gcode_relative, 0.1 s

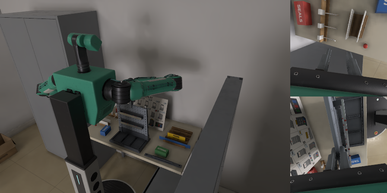R 411 -68 327, 0 0 -100, -100 0 0, 7. L 447 350 185, 35 -1 -94, -94 2 -35, 36. Base. Camera -706 -856 1149, 76 44 -48, 49 -87 -4

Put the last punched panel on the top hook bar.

T1 G91 G1 X0.1 Y0.4 Z-0.5 A0.0 B0.0 C0.0 S20.3
